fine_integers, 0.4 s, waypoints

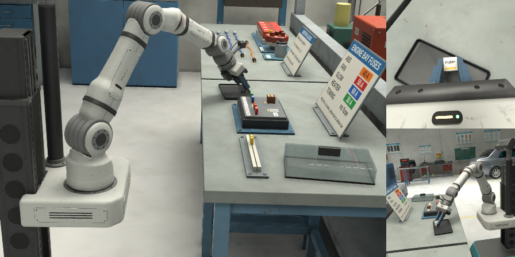R 586 496 36, 54 36 -76, 55 -83 -1, 25. Base. Camera 312 -1574 607, 4 94 -34, 100 -3 3
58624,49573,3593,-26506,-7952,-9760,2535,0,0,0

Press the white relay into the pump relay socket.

58826,48127,8918,-27000,-6969,-9934,33,1,0,1
